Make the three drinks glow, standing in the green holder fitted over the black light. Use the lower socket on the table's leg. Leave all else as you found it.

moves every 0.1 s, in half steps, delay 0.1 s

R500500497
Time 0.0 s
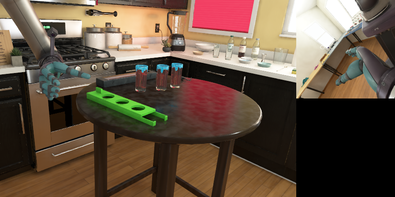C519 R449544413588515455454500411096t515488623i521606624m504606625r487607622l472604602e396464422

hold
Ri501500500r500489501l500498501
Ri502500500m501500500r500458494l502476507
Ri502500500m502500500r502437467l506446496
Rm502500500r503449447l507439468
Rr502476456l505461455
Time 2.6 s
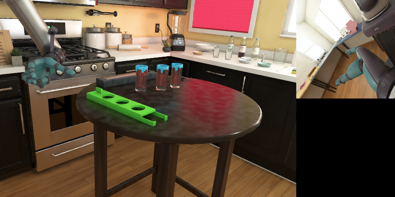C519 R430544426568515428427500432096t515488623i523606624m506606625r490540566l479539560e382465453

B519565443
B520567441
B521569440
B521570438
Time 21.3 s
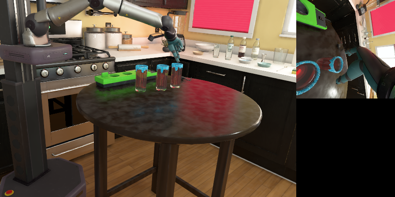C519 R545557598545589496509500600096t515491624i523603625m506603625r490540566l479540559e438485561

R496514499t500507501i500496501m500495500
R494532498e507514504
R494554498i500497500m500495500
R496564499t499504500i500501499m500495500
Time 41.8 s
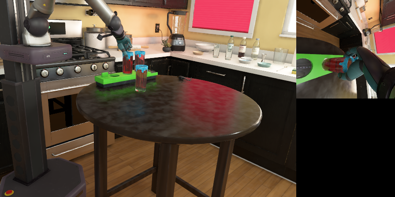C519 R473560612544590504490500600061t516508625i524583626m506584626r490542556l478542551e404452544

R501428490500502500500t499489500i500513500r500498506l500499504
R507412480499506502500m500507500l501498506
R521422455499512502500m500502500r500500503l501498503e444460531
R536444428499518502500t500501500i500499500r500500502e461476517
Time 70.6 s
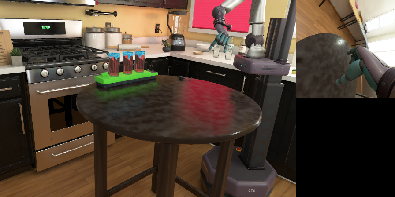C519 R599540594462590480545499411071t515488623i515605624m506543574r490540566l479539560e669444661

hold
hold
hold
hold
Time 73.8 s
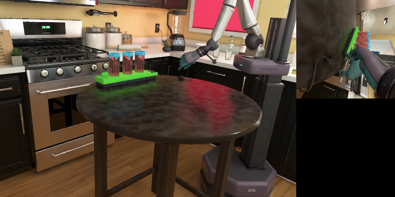C519 R561580644456573552424500435026t515518624i515575625m506543575r490540566l479539559e630457649

hold
hold
hold
hold
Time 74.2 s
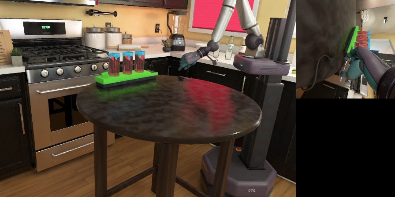C519 R562581645456573552424500435026t515518624i515575625m506543575r490540566l479539559e629457649

R500500500
R501500498
hold
hold
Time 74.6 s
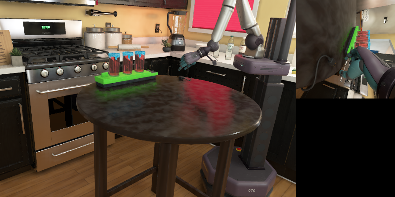C519 R562581644456573552424500435026t515518624i515575625m506543575r490540566l479539559e629457649

hold
R502516501t500505500i500496500
R500534503
R499554502t500505500i500496500
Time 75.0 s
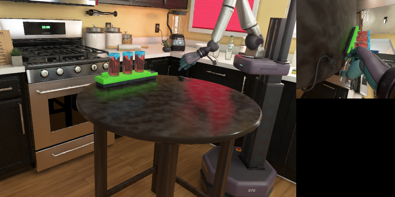C519 R562582644456573552424500435023t515520624i515573625m506543574r490540566l479539559e627459649

R502564501t500504500i500496500
R502560501t500504500i500496500
R503548503i500496500
R502528501t500504500i500496500
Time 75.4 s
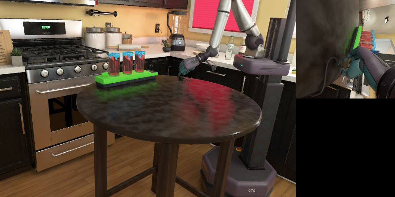C519 R561592644456573552424500435016t515526624i516569625m506543574r490540566l479539559e617466647

Rt500504500i500496500
Rt500504500i500496500
Rt500499500i500495500
Rt501508498i501492498m500500499l500500499
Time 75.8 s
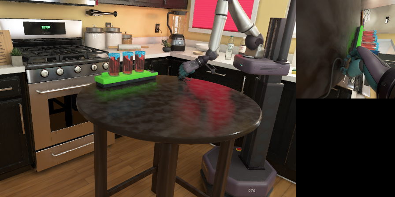C519 R561595644456573552424500435012t515528625i516566626m506543574r490540566l479539559e616468647

Rt502518494i502483494m500500497r500500497l500500498
Rt503527490i504477490l500500497
Rm500500497r500500497
Ri504477491m500500497r500500497l501500497
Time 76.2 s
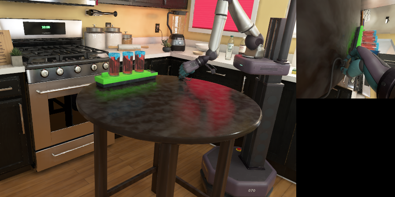C519 R561595644456573552424500435009t515530624i516564625m506543572r490540563l479539557e616468647

Rm500500497r500500497
Rt503524492m500500497r500500497l500501498
Rm500500497r500500497l500500498
hold
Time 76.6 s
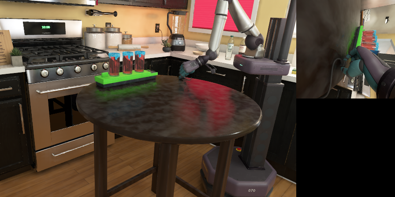C519 R561594644456573552424500435009t514530624i519564625m506544568r491540560l479540554e616468647

Rt504524491m500500497r499501498l500501498
hold
hold
R503482503t505524491m500501498r500501499l500501499
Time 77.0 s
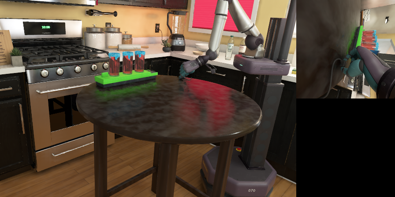C519 R561594644456573552424500435009t514530624i519564625m506544565r490541557l479541552e616468647

R505464507500498500500
R510448522500492500500
R516446543500486500500m500501499r500501499
R523462571500476500500
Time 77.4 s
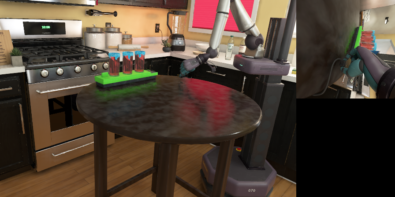C519 R562589646455573551425500434009t516530624i519564625m506545563r490541557l478542551e622462651

R530480590500468500500
R537496607500460500500
R540504612500456500500
R542506613500456500500t505524491i500476490r500501500
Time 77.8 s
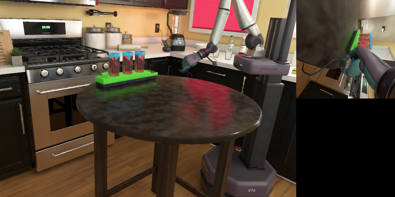C519 R566585660446573542438500421009t516530624i519564625m506545563r490542556l478542551e627459668

R541508608500458500500
R536508593498466499500e531512596
R528506572498472499500i504477491
R519504543
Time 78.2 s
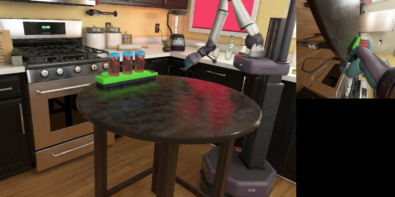C519 R572587676438573529457500410010t519530624i515564625m506545562r490543556l478542551e632461685

hold
Rt500524491
hold
hold
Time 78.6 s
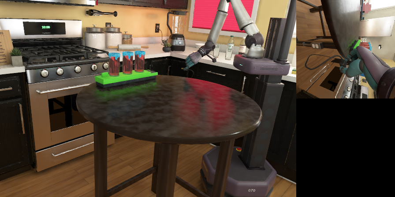C519 R573587680437573526462500407010t519530624i515564625m506545562r490543556l478542551e633461687

hold
R502498501t499524491
hold
hold
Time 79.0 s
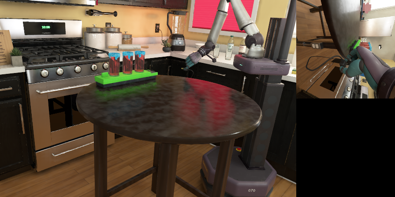C519 R573587680437573526462500407010t518530624i515564625m506545562r490543556l478542551e633461687

hold
hold
hold
hold
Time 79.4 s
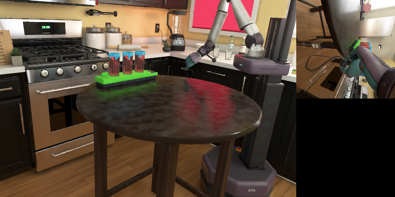C519 R573587680437573526462500407010t517530624i515564625m506545562r490543556l478542551e633461687

Rt499524492i504476491
hold
R503502500500498500500
R503514500500494500500
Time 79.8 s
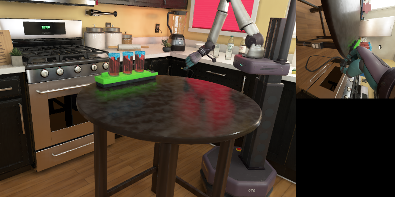C519 R573587680437573526462500407010t515530624i515564625m506545562r490543556l478542551e633462687

R504530501500486500500
R503554503500476500500
R503574505500468500500
R502590504500460500500
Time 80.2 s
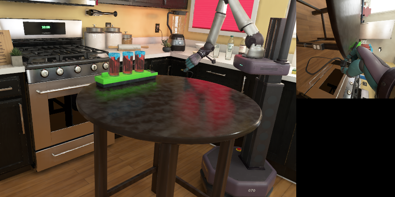C519 R573593680435573520471500404010t514530624i515564625m506545562r490543556l478542551e627468692

R502598504500458500500
R500602500500456500500
R497602497500454500500
R494602495500454500500
